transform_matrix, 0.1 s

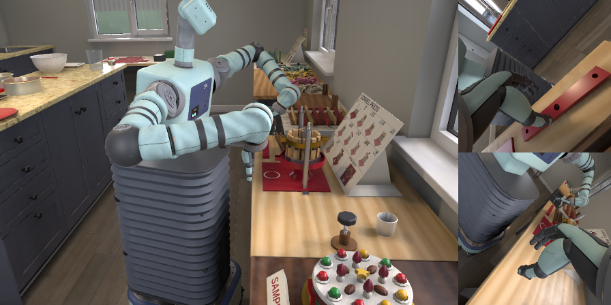R 379 -298 200, 0 0 -100, -26 96 0, 44, tips 13 11 105, 20 67 106, 6 68 106. L 272 365 78, 0 -1 -100, 95 30 0, 51, tips 13 -8 105, 20 -71 105, 5 -72 105. Base. Camera 618 -1143 629, -30 87 -39, 95 32 -2
right matrix: -0.965 -0.263 -0.005 0.379 -0.263 0.965 -0.003 -0.298 0.005 -0.001 -1.000 0.200; gripper: 0.044; thumb: 0.013 0.011 0.105; index: 0.020 0.067 0.106; middle: 0.006 0.068 0.106
left matrix: -0.298 0.955 0.003 0.272 0.955 0.298 -0.005 0.365 -0.006 0.001 -1.000 0.078; gripper: 0.051; thumb: 0.013 -0.008 0.105; index: 0.020 -0.071 0.105; middle: 0.005 -0.072 0.105
base: 0.000 0.000 0.000

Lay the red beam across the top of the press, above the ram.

right matrix: -0.965 -0.263 -0.005 0.379 -0.263 0.965 -0.003 -0.298 0.006 -0.001 -1.000 0.200
left matrix: -0.260 0.965 0.002 0.268 0.965 0.260 -0.005 0.368 -0.005 0.000 -1.000 0.050; gripper: 0.052; thumb: 0.014 -0.007 0.105; index: 0.020 -0.072 0.105
